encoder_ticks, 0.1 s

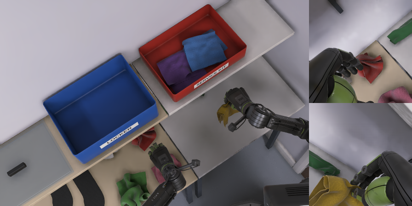R joints 34 32 -34 120 10 -87 45, 534 -178 223, 31 -2 -95, 95 -6 31, 0, tips 16 37 125, 25 51 126, 5 51 127, -13 47 121, -27 49 109. L joints 89 52 -111 120 26 -59 88, 509 173 171, 21 -2 -98, -97 10 -21, 63, tips 15 -8 124, 21 -85 125, 4 -85 125, -13 -86 121, -28 -88 109. Torso joints 468. Base. Camera 50 321 1932, 36 -13 -92, -55 -83 -10
2438,2410,1659,3415,2159,1064,2559,0,16,37,125,25,51,126,5,51,127,-13,47,121,-27,49,109,3062,2635,789,3409,2340,1377,3045,63,15,-8,124,21,-85,125,4,-85,125,-13,-86,121,-28,-88,109,468,0,0,2048

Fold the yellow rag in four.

2462,2379,1639,3459,2127,1011,2566,0,19,68,110,19,35,118,5,39,121,-13,48,122,-27,49,109,3062,2635,789,3409,2340,1377,3045,63,15,-8,124,21,-86,125,4,-85,125,-13,-86,121,-27,-88,109,468,0,0,2048
